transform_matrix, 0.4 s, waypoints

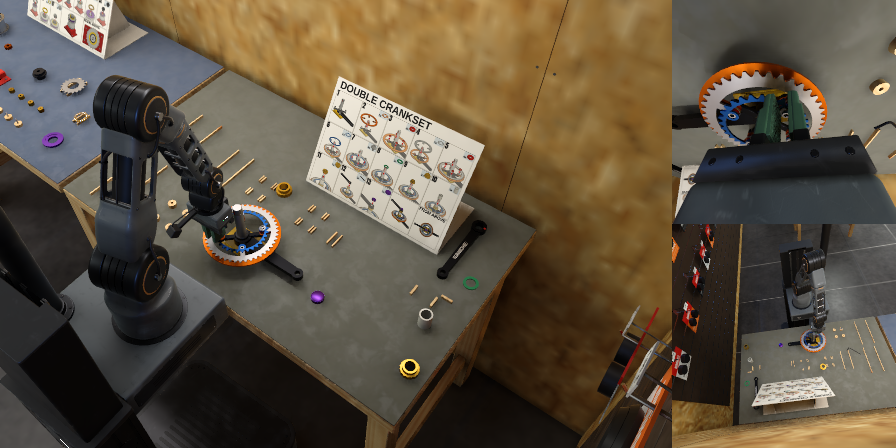R 324 64 74, 0 0 -100, -1 100 0, 13. Base. Camera -278 -723 1273, 51 36 -78, 58 -82 0
matrix: -1.000 -0.015 0.000 0.324 -0.015 1.000 0.000 0.064 0.000 0.000 -1.000 0.074; gripper: 0.013
base: 0.000 0.000 0.000

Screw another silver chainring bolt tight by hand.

matrix: -0.761 0.649 -0.001 0.329 0.649 0.761 -0.001 0.073 0.000 -0.001 -1.000 0.074; gripper: 0.000
